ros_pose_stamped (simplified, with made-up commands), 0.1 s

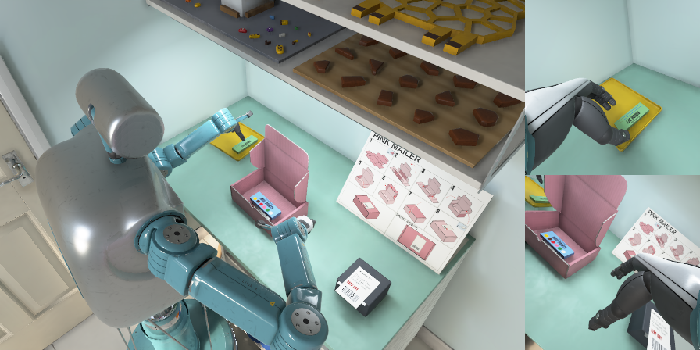R 409 -219 954, -4 17 -98, 97 26 0, 93, tips 15 -8 124, 21 97 127, 4 101 125. L 555 320 928, 42 -5 -91, -9 -100 1, 56, tips 15 -11 124, 21 -82 125, 4 -82 125. Base. Camera -48 -737 1962, 38 57 -73, 81 -58 -3
right_pose: {position: {x: 0.4088, y: -0.2188, z: 0.9540}, orientation: {x: -0.605, y: -0.791, z: -0.053, w: 0.069}}
right_gripper: {position: 0.0927}
right_thumb: {thumb_x: 0.0153, thumb_y: -0.0084, thumb_z: 0.1239}
right_index: {index_x: 0.0210, index_y: 0.0972, index_z: 0.1268}
right_middle: {middle_x: 0.0045, middle_y: 0.1014, middle_z: 0.1249}
left_pose: {position: {x: 0.5548, y: 0.3204, z: 0.9279}, orientation: {x: 0.975, y: -0.043, z: 0.215, w: 0.014}}
left_gripper: {position: 0.0559}
left_thumb: {thumb_x: 0.0150, thumb_y: -0.0113, thumb_z: 0.1244}
left_index: {index_x: 0.0209, index_y: -0.0821, index_z: 0.1253}
left_middle: {middle_x: 0.0038, middle_y: -0.0824, middle_z: 0.1255}
base: {forward: 0.0000, left: 0.0000, turn_left: 0.000}

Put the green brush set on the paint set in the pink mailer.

right_pose: {position: {x: 0.4088, y: -0.2188, z: 0.9538}, orientation: {x: -0.605, y: -0.791, z: -0.053, w: 0.069}}
right_gripper: {position: 0.0929}
right_thumb: {thumb_x: 0.0155, thumb_y: -0.0091, thumb_z: 0.1236}
right_index: {index_x: 0.0212, index_y: 0.1014, index_z: 0.1249}
right_middle: {middle_x: 0.0044, middle_y: 0.1014, middle_z: 0.1249}
left_pose: {position: {x: 0.5910, y: 0.3470, z: 0.9269}, orientation: {x: 0.975, y: 0.045, z: 0.216, w: -0.010}}
left_gripper: {position: 0.0563}
left_thumb: {thumb_x: 0.0152, thumb_y: -0.0110, thumb_z: 0.1244}
left_index: {index_x: 0.0209, index_y: -0.0822, index_z: 0.1253}
left_middle: {middle_x: 0.0038, middle_y: -0.0828, middle_z: 0.1255}
base: {forward: -0.0001, left: 0.0000, turn_left: 0.000}
